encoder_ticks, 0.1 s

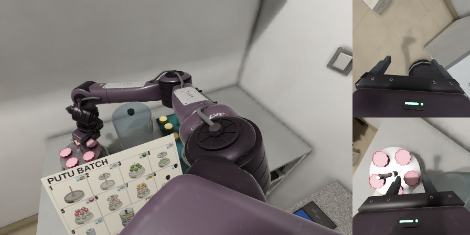R joints 64 53 -72 76 -63 -21 -73, 613 -350 145, 34 -3 -94, -7 -100 0, 56. L joints 22 1 16 77 -54 -94 39, 557 263 84, 10 0 -99, 0 -100 0, 110. Torso joints 853. Base. Head -66 45. Camera 90 -76 747, 28 -65 -70, -92 -40 0
2777,2649,1223,2911,1333,1804,1223,56,2294,2061,2225,2924,1429,982,2492,110,853,0,0,2048,1294,2556

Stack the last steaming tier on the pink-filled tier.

2792,2708,1250,2997,1291,1793,1279,60,2293,2060,2226,2927,1428,981,2492,110,853,0,0,2048,1295,2556
